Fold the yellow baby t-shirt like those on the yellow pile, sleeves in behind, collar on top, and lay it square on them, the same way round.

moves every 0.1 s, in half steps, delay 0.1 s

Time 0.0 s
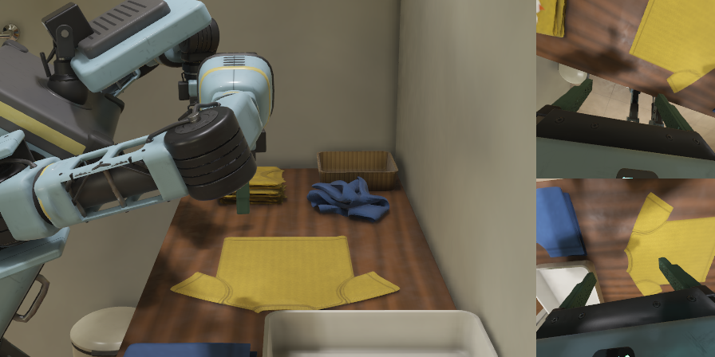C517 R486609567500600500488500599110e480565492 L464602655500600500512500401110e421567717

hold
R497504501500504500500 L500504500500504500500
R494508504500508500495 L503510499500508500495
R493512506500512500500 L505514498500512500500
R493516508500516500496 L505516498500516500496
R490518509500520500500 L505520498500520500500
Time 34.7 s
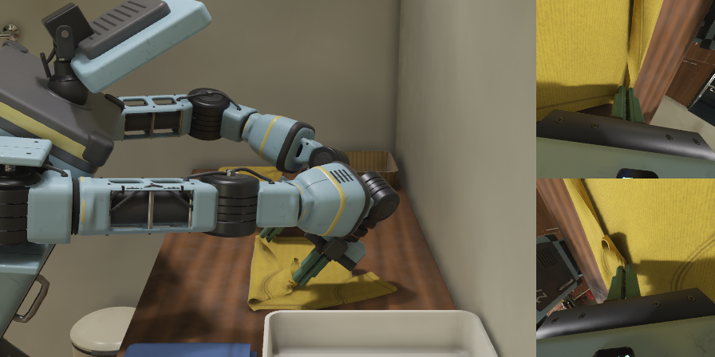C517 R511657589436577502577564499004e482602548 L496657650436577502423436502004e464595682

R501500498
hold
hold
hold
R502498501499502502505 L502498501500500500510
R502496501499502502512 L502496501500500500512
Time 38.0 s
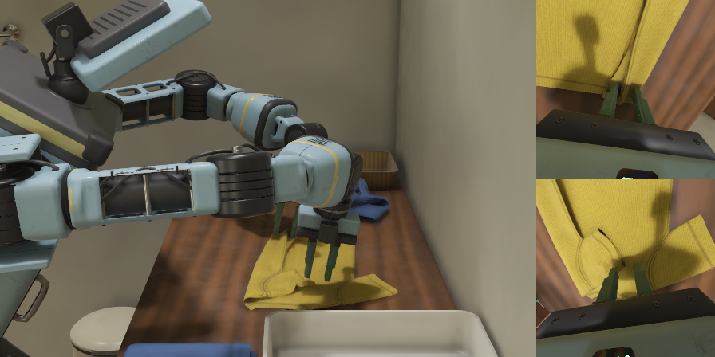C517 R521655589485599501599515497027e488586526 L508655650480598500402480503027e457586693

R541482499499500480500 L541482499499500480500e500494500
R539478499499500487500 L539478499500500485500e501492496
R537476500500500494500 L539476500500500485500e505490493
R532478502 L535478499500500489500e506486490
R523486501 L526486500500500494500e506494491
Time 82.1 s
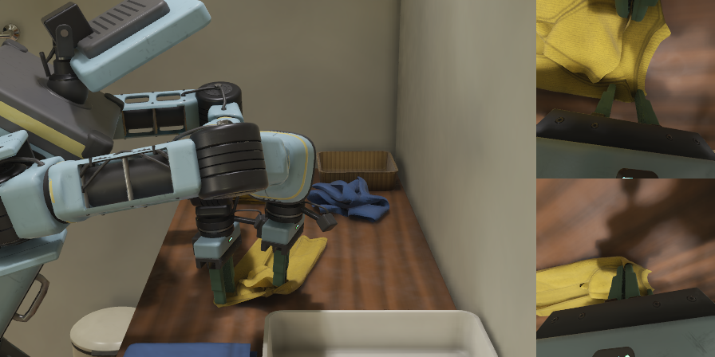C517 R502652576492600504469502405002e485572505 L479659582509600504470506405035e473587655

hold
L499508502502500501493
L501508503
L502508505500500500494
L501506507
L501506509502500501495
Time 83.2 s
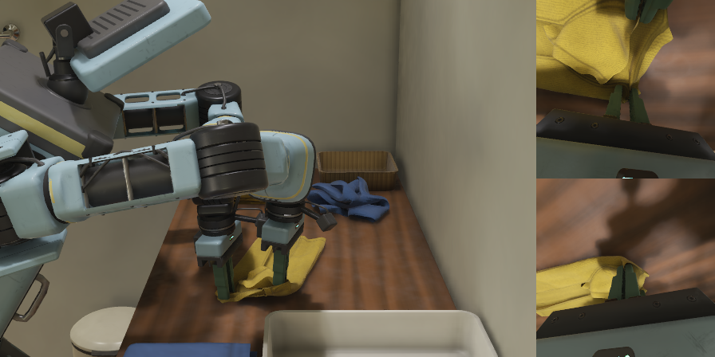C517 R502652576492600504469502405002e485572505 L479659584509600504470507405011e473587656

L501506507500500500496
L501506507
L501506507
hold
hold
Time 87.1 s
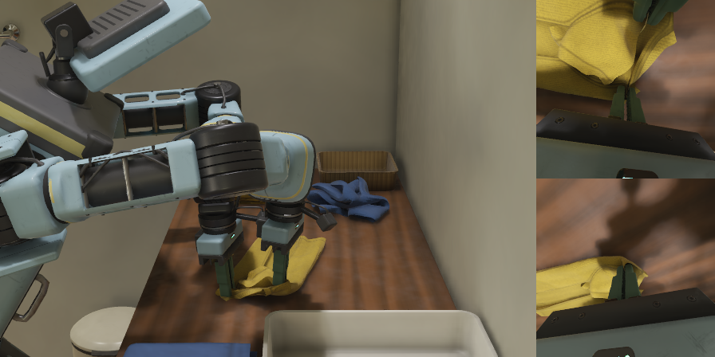C517 R502652576492600504469502405002e485572505 L480659585509599504470507405007e473587658

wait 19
R502498501 L501498503
R502496501498498499500 L499490504
R501494503 L499482504498500499500
R500490504497500501500 L499478502496500499500
R500486504 L500474504496500500500
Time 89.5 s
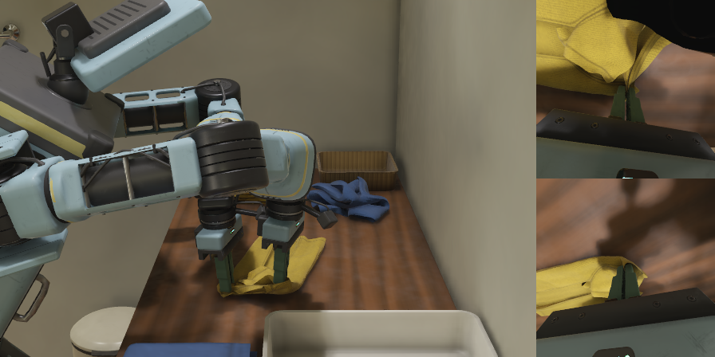C517 R502651577492600503470501405002e485572505 L480656586510599503470506405005e472586659

R502484505497500501500 L501472507494500500500
R503480508496500500500 L501470509494500498500
R503478510 L501468513496500499500
R503476514497500501500 L502466516494500498500
R504472517497500501500 L503466519494500498500
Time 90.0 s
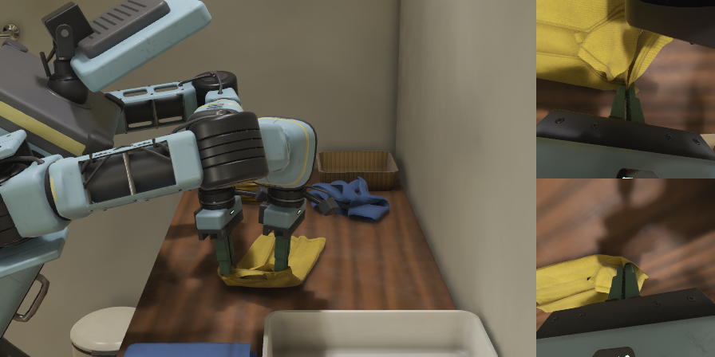C517 R503646579491600501470498405002e485569508 L480648588511599498470502405005e471582664

R505470519495500502500 L504466523494500500500
R506470522495500502500 L505466526494500500500e484480539
R507472526496500500500 L506468528494500498500
R508472529496500500500 L508470529494500498500
R511472532496500500500 L509474532494500498500
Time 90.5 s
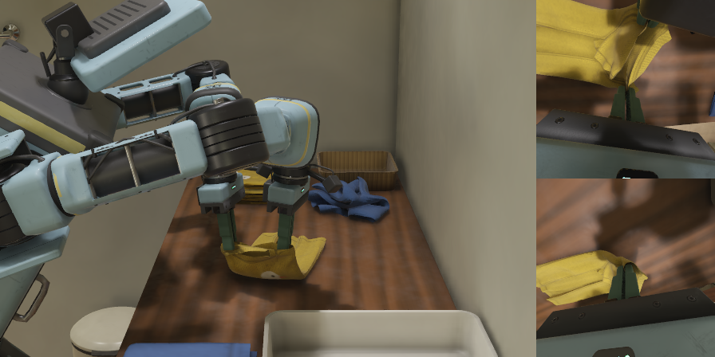C517 R505638585490599497470494405002e485567515 L481639595512599493470497405005e467578674

R512472535497500501500 L512476535494500498500
R511476537497500501500 L511478537494500500500
R510480539496500500500 L511482537494500500500
R510482539496500500500 L509486536494498498500
R510484539496500500500 L510488534494498498500
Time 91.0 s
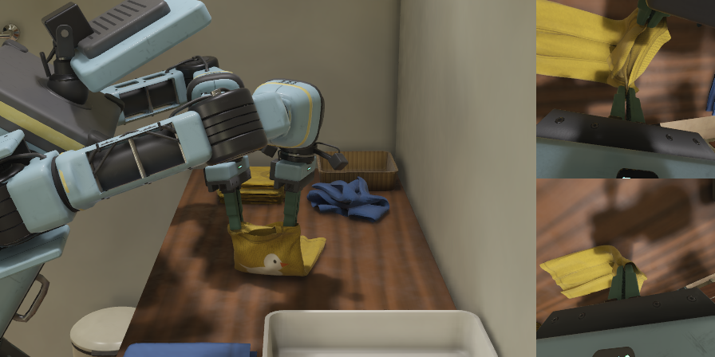C517 R508631595489599493470490405002e484566527 L484633604514598487470491405005e461577686

R511488537 L511492532494500498500
R511492537497500501500 L510494530496500499500
R511496532 L508496527496500499500
R508498529497500501500 L507498525
R507498525 L506498522498500499500e484500517
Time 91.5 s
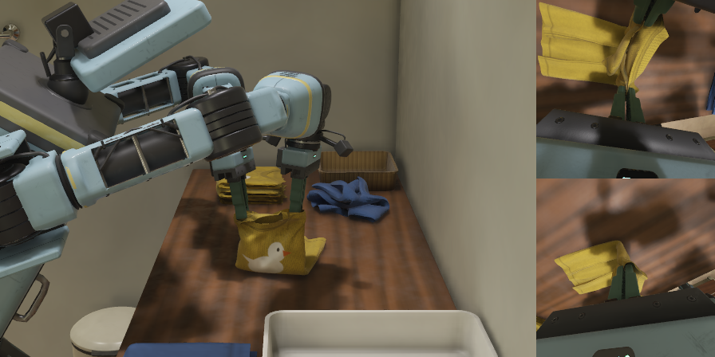C517 R511629604488599491470487406002e482568541 L487631613515597482470488405005e455579695

R506498522498498499500 L506498517498500499500e487500516
L503500510498500499500e489498511
L501502503
R501502498
hold
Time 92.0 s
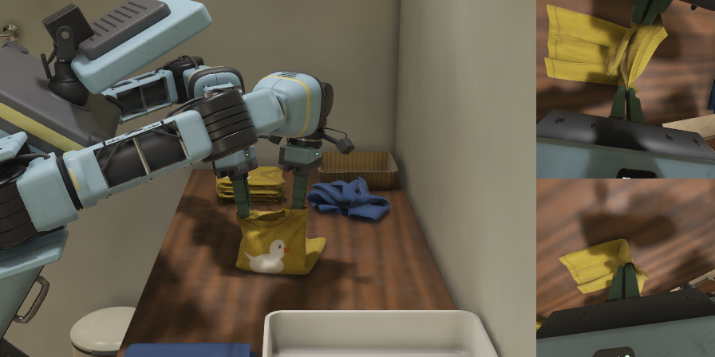C517 R512628608488599489471486405002e480570548 L488631616516597481470486406005e452579698

hold
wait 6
L501500498
R500500496 L500500496 B500502500
R499500491 L499500493 B500504500
R500500489 L499500491 B501505500
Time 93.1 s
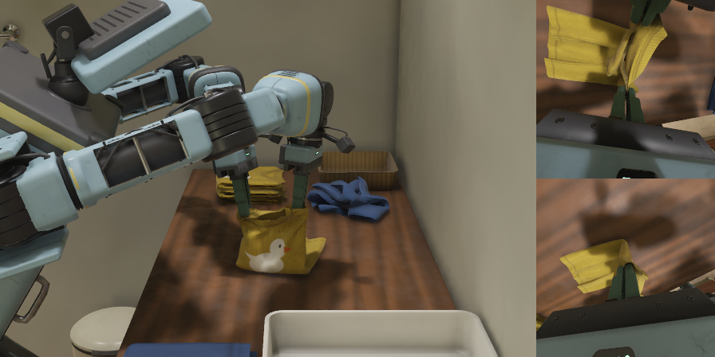C517 R512628607488599489471486405002e480570547 L488631615516597481470487406005e452579698

R501500487 L501500487 B501507500
R502500484 L501500481 B501508500
R501500481 L499500480 B501510500
R498500478 L500500478 B502511500
R500500474 L501500477 B502513500
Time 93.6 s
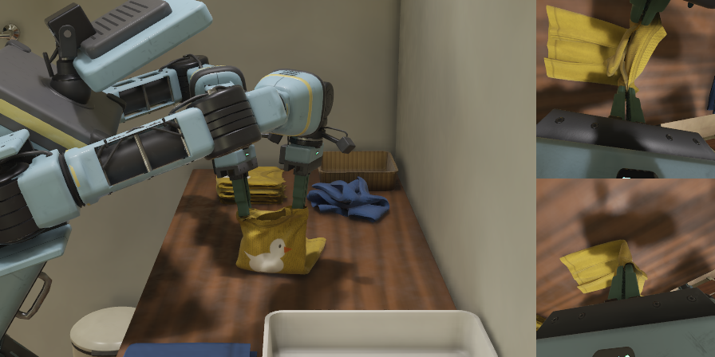C517 R512628607488599489471486405002e481569547 L488631615516597481470487406005e455578699

R502500475e502484473 L500500474 B502513500
R500500472e504486474 L499500471 B502514500
R499498470 L499500470 B502515500
R500500468 L499502470 B502516500
R502500468 L499500470 B502516500
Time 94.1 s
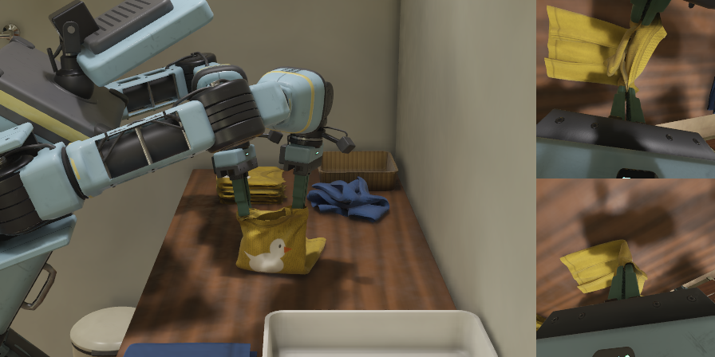C517 R512628607488599490471486405002e483566546 L488631615516597481470487406005e459577700

R500500468 L500498468 B502516500
R500500468 L500498468 B502516499
R501500466 L500500468 B502516499
R500500468 L499500470 B502516500
R499500470 L499500470 B502515500
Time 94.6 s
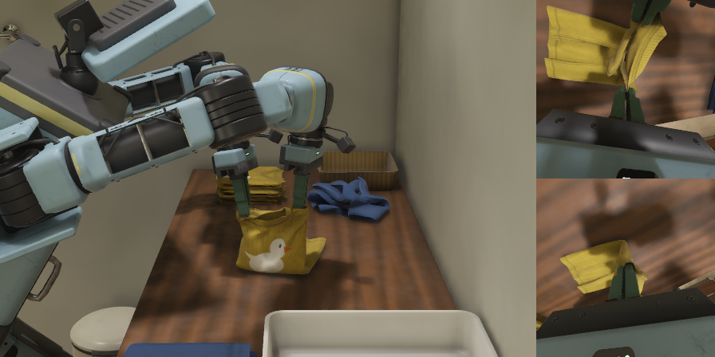C517 R512628607488599490470486405002e484564546 L488631615516597481470487406005e464577701

R500500472 L499500471 B502514500
R502500473 L500500472 B502514500
R501498475 L500500474e509494478 B502513500
R500498478 L500500478e507494483 B502511500
R499500480 L501500481e506496485 B501510500
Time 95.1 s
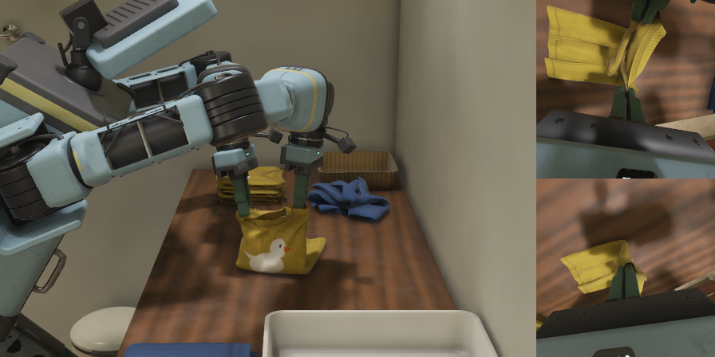C517 R513628608488599490470486405002e484563546 L488631616516597481470487406005e468576702

R501500481 L499500482e506500485 B501508500
R499500487 L499500487e504500489 B501507500
R498502488 L500502489e502496494 B501505500
R501498492 L501498492e501496496 B500504500
hold
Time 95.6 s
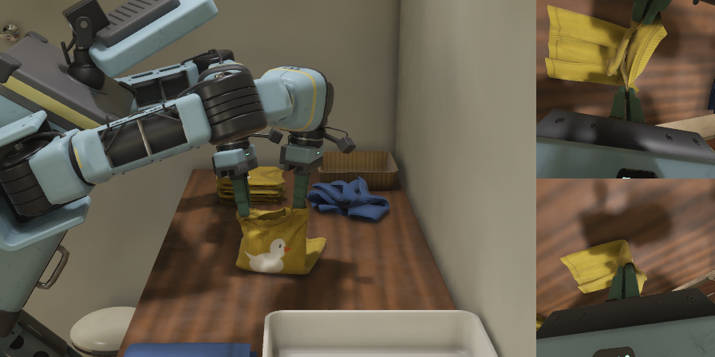C517 R512628608488599490471486405002e484563546 L488631616516597481470486406005e469576703

R499502497
L499500497 B501501500
R501500496 L500500496
R502500494 L501500496 B500503500
R499500491 L500500494 B500504500
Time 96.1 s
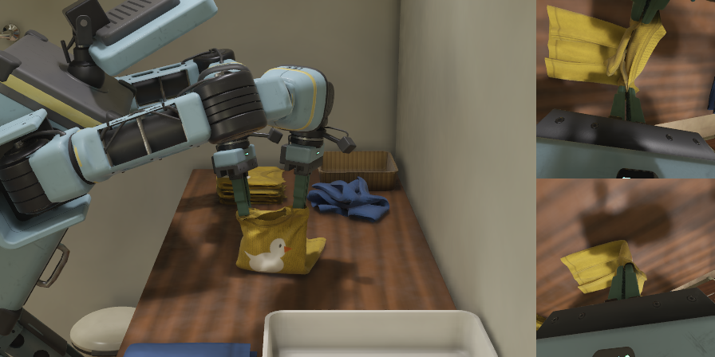C517 R513628608488599490470486405002e484562546 L488631616516597481470487406005e469576702

R497498490 L497500490 B501505500
R500500489 L500500489 B501505500
R503502488 L501500487 B501506500
R501500487 L499500487 B501507500
R500498485 L500500485 B501508500
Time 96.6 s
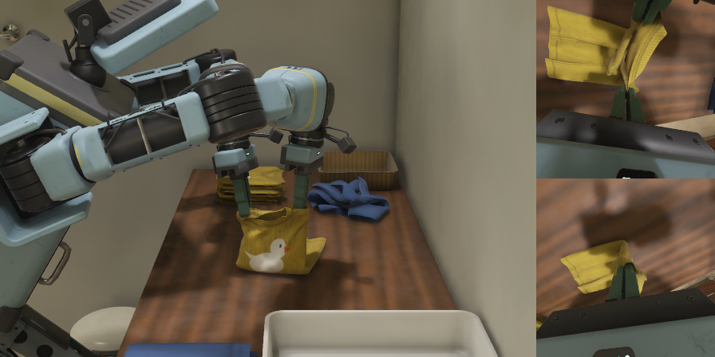C517 R513629607488599490470486405002e484562546 L488631616516597481470487406005e470576703

R500500483 L500500483 B501508500
R501500481 L499500482 B501509500
R499500480 L499500482 B501509500
R499500480 L499500480 B501510500
R501500481 L499500480 B501510500
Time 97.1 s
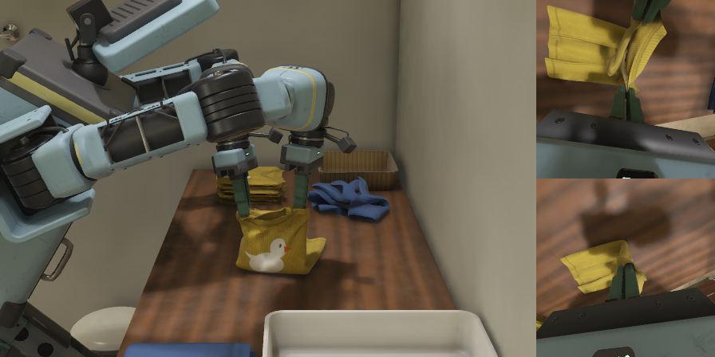C517 R512628607488599490471486405002e483562546 L488631616516597481470487406005e471576703

R502500479 L499500480 B502510500
R500500478 L500500478 B502510500
R500500478 L502500479 B501511500
R500498478 L500500478 B501511500
R500498478 L497500480 B501511499
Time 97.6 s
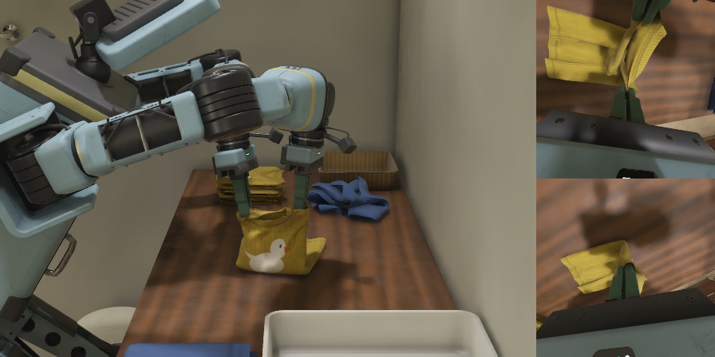C517 R513629607488599490471486405002e482562547 L488631616516597481470487406005e473576703

R500500478 L500500478e502494479 B502510499
R500500478 L500500478e501492481 B502510500
R499500480 L499500480 B501510500
R500500483 L498500482 B501510500
R500500483 L498500482 B501509500
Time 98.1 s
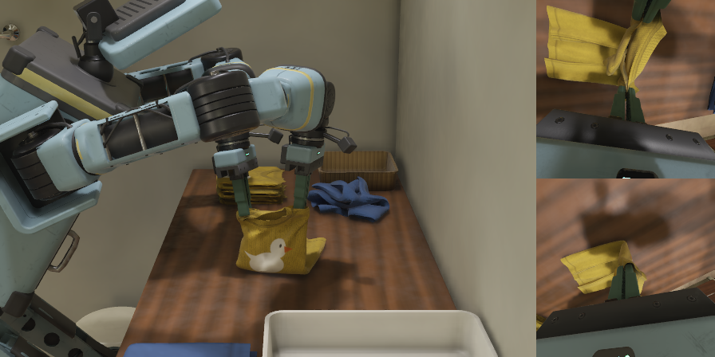C517 R512628607488599490470486405002e481562547 L488631615516597481470487406005e474575703

R501500481 L501500481 B501509500
R501500481 L502500484 B501508500
R500500485 L499500487 B501507500
R501500487e496494494 L499500487 B501507500
R501500487 L501500487 B501506500
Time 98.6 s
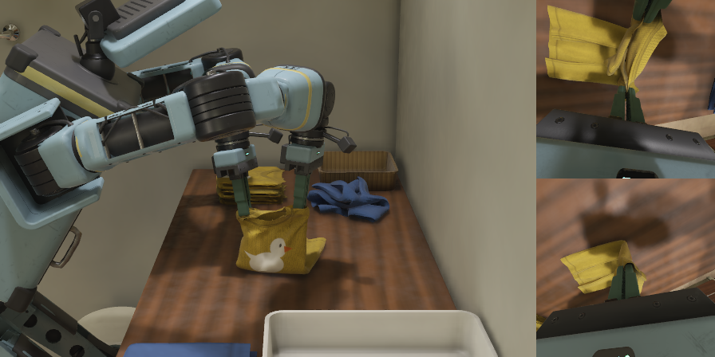C517 R512628607488599490470486405002e480562548 L488631616516597481470487406005e474575703

R500500489 L499500491 B501505500
R499500491 L499500491 B501504500
R500500494 L499500491 B500503500
R500498496 B500503500
L501500498
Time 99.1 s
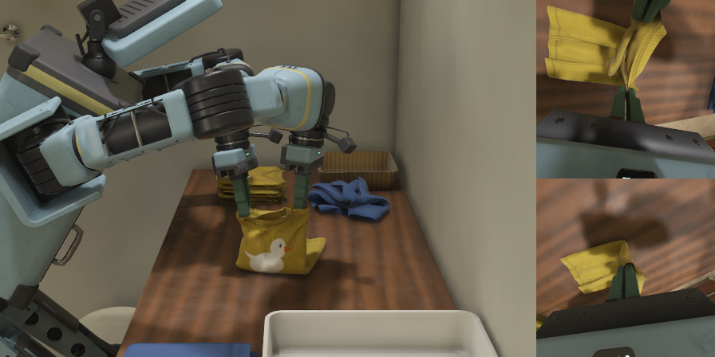C517 R512629607487599490470486405002e479562549 L488631616516597481470487406005e474575703

R501500498
L501500498
hold
hold
hold
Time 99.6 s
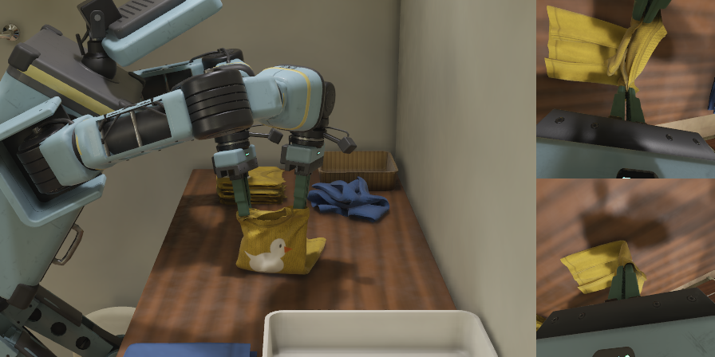C517 R512628607488599490470486405002e479562549 L488631615516597481470487406005e474575703

hold
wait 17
R501500507497500501500 L501500507497500501500
R503500514496500500500 L503500514496500500500
R504502521494500500500 L503500519493500501500
R504502521494500500500 L503502520493500501500
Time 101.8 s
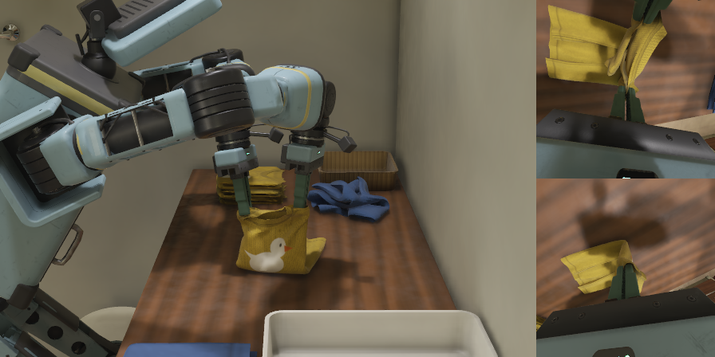C517 R513628609487598488471485406002e480562551 L488631617516597480470485406005e474576705

R506504524493500501500 L506504524493500501500
R507504526493500501500 L507504526493500501500
R507508531492500503500 L507506531492500503500
R506510533490500503500 L506508533492500503500
R508512533490500503500 L506510533490498503500
